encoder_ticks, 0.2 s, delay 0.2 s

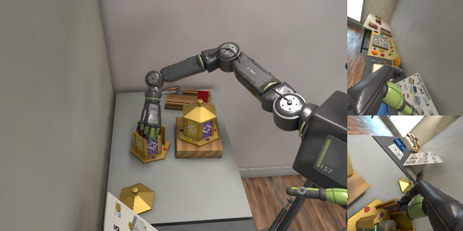R joints 66 110 -88 76 150 -65 -109, 270 -627 120, 23 -6 -97, 62 78 10, 1, tips 15 37 124, 23 51 126, 6 55 125, -11 43 56, -22 42 51. L joints 112 27 -68 122 -124 99 -19, 459 1 477, 60 -70 -38, -71 -69 16, 96, tips 15 12 123, 21 -106 124, 4 -106 125, -13 -107 122, -28 -104 102. Torso joints 395. Base. Camera 832 53 985, -54 -54 -65, -71 71 0
2799,3304,1044,2917,3759,1303,808,1,15,37,124,23,51,126,6,55,125,-11,43,56,-22,42,51,3317,2360,1275,3432,639,3173,1834,96,15,12,123,21,-106,124,4,-106,125,-13,-107,122,-28,-104,102,395,0,0,2048

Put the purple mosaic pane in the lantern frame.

2803,3300,1025,2917,3766,1315,795,0,17,47,121,23,49,124,6,52,124,-10,43,56,-22,42,51,3317,2360,1275,3432,639,3173,1834,96,15,12,123,21,-106,124,4,-106,125,-13,-107,122,-28,-104,102,395,0,0,2048
